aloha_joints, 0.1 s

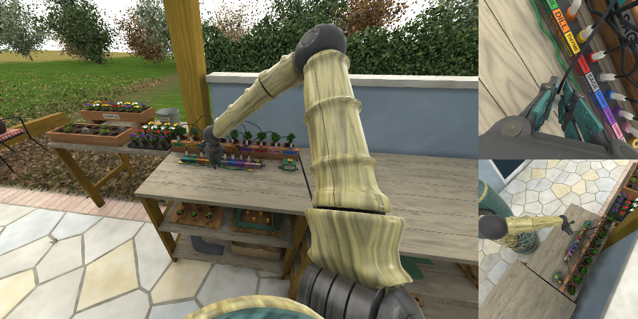R joints 138 33 15 105 104 37 48, 797 -369 73, 31 -13 -94, -1 -99 13, 12. Torso joints 569. Base. Head -36 35. Camera 122 -53 615, 66 -48 -57, -59 -81 0
[2.410, 0.568, 0.265, 1.837, 1.813, 0.646, 0.834, 0.11, 0.569, 0.000, 0.000, 0.000, -0.626, 0.611]

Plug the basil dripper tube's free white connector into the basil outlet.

[2.426, 0.434, 0.187, 1.871, 1.584, 0.520, 1.202, 0.00, 0.569, 0.000, 0.000, 0.000, -0.625, 0.610]
